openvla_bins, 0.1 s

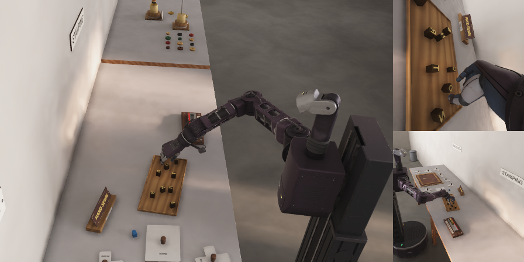R -121 127 1790, -30 58 76, -81 26 -52, 21, tips 12 16 104, 13 63 106, 5 36 62, -8 34 55, -18 33 50. Base. Camera 1983, 9 -81 -58

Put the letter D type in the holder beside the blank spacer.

128 129 128 128 128 128 66 128 128 128 128 128 128 128 128 128 128 128 128 128 128 128 128 128 128
